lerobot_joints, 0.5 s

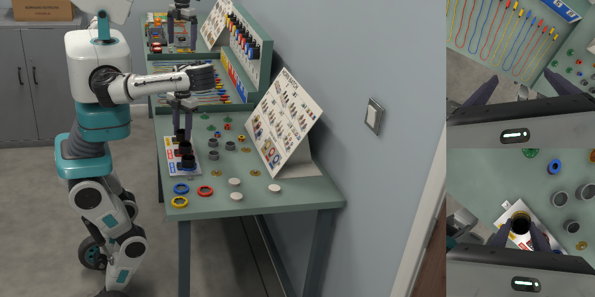R joints 108 31 -111 126 96 -72 59, 329 -100 45, -1 0 -100, 53 -85 0, 49. L joints 145 50 -127 94 -57 97 -116, 434 314 272, -1 0 -100, 50 -87 0, 128. Torso joints 344. Base. Camera -80 -1683 937, 30 81 -50, 95 -32 5
{"right_j1.pos": 107.5, "right_j2.pos": 31.1, "right_j3.pos": -111.0, "right_j4.pos": 125.5, "right_j5.pos": 96.2, "right_j6.pos": -72.1, "right_j7.pos": 58.9, "right_grip.pos": 39, "left_j1.pos": 144.9, "left_j2.pos": 50.2, "left_j3.pos": -127.1, "left_j4.pos": 93.9, "left_j5.pos": -57.1, "left_j6.pos": 97.0, "left_j7.pos": -115.6, "left_grip.pos": 100, "t1.pos": 343.8, "forward.pos": 0.0, "left.pos": 0.0, "turn_left.pos": 0.0}

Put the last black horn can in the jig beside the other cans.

{"right_j1.pos": 107.1, "right_j2.pos": 31.3, "right_j3.pos": -111.4, "right_j4.pos": 126.0, "right_j5.pos": 95.0, "right_j6.pos": -71.6, "right_j7.pos": 59.4, "right_grip.pos": 49, "left_j1.pos": 144.9, "left_j2.pos": 50.2, "left_j3.pos": -127.1, "left_j4.pos": 93.9, "left_j5.pos": -57.1, "left_j6.pos": 97.0, "left_j7.pos": -115.6, "left_grip.pos": 100, "t1.pos": 343.8, "forward.pos": 0.0, "left.pos": 0.0, "turn_left.pos": 0.0}
